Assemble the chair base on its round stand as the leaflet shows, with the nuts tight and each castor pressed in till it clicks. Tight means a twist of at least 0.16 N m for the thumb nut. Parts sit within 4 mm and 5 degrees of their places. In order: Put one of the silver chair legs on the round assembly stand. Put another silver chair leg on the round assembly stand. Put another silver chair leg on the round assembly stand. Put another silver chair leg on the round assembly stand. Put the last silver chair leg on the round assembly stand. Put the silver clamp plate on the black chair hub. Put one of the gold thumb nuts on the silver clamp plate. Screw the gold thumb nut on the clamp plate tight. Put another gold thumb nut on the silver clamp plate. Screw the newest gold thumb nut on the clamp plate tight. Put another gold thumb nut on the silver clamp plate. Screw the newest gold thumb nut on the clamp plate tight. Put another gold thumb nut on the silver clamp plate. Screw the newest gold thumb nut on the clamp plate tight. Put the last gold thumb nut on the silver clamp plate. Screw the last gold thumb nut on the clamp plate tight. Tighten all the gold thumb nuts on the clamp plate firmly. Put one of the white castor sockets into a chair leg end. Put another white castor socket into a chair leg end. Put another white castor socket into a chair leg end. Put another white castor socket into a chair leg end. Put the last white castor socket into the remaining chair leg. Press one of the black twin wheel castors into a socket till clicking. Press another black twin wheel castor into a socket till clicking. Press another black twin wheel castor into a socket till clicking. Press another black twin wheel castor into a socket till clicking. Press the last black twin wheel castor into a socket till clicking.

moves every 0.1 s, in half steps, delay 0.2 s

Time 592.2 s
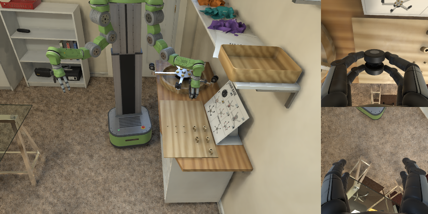C540 R338746596500600500568500426126t518426647i518574647m482574647r482426647e386701652 L580759603500600499504499400042t519529646i518471646m482471646r482529646e528706659

B445510500
B452509500
B459507500
B467505500
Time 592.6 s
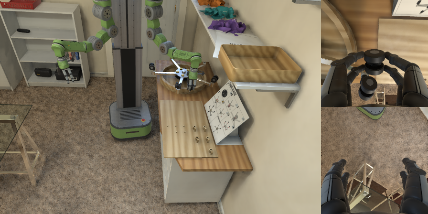C540 R337746621500600500568500426126t518426647i518574647m482574647r482426647e385701677 L580759628500600499504499400042t519529646i518471646m482471646r482529646e528706684

B475504500
B485503500
hold
hold
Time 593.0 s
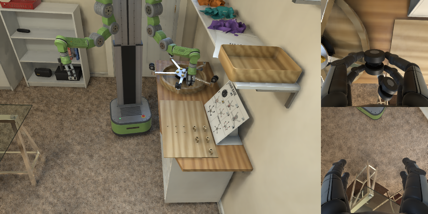C540 R337746633500600500568500426126t518426647i518574647m482574647r482426647e385701689 L579758640500600499504499400042t519529646i518471646m482471646r482529646e527706696

hold
hold
hold
hold
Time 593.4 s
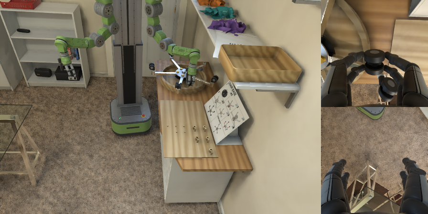C540 R337747631500600501568501426126t518426647i518574647m482574647r482426647e385701689 L579759638500600500504500400042t519529646i518471646m482471646r482529646e527706696

hold
hold
hold
hold
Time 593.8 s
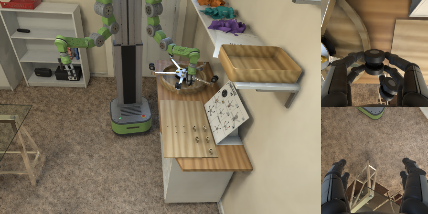C540 R337746632500600500568500426126t518426647i518574647m482574647r482426647e385701689 L579759640500600499504499400042t519529646i518471646m482471646r482529646e527706696

L509486517500490500500
L519472541500476500500
L535474573500456500500
L549484598500438500500
